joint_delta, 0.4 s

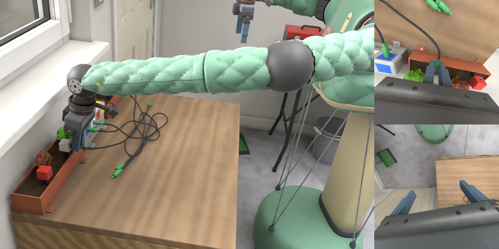R joints 91 41 -75 138 -78 100 -82, 484 -78 301, 0 0 -100, 0 100 0, 110. L joints 96 41 -114 64 101 -65 11, 1012 430 100, 16 -3 -99, 17 98 0, 12. Torso joints 634. Camera 775 1308 710, -7 -86 -51, -100 3 8

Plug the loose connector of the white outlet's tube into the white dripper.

R500500500497501501497500 L499479490465521504480488 T498
